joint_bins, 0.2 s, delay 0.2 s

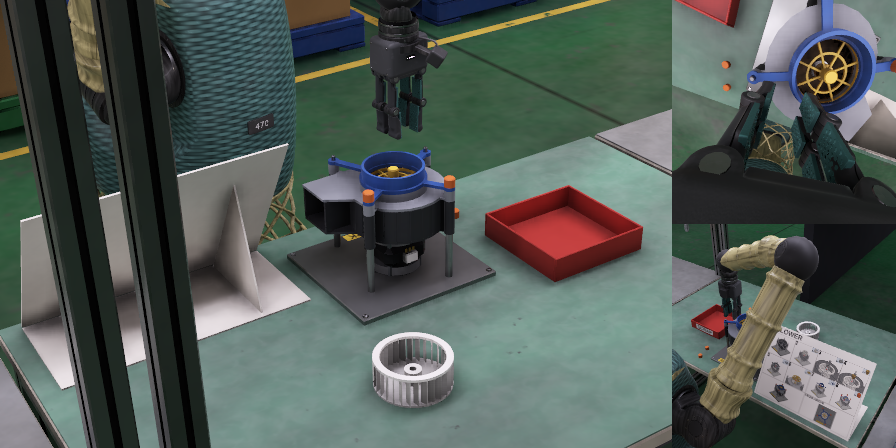R joints 150 19 49 113 -39 -65 63, 583 8 244, 0 0 -100, -4 -100 0, 32. Torso joints 508. Base. Camera 1816 -1129 987, -68 55 -49, 65 76 -4

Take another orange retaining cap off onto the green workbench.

126 140 121 124 120 122 117 72 129 128 128 128
